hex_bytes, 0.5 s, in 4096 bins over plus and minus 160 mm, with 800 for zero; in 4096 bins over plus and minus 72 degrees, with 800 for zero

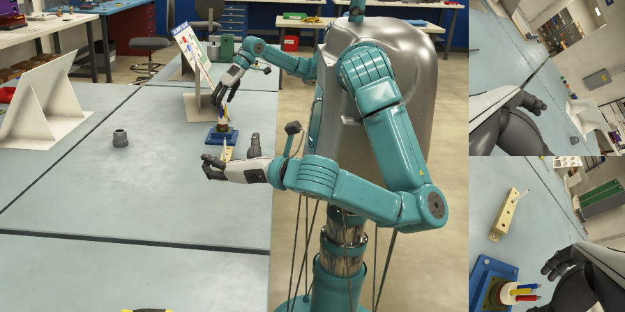R -30 475 1538, -27 94 22, -61 1 -79, 54, tips 15 12 125, 24 81 125, 6 81 125. L 1 370 864, -27 -5 96, 90 -38 23, 96, tips 15 12 123, 21 -106 124, 4 -106 125. Base. Camera 619, 1 41 91, 100 -2 0

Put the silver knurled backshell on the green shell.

7A57FF6FA8008008006B2800800800800800800800800800800800800800800800000800800800800800800800800800800800800
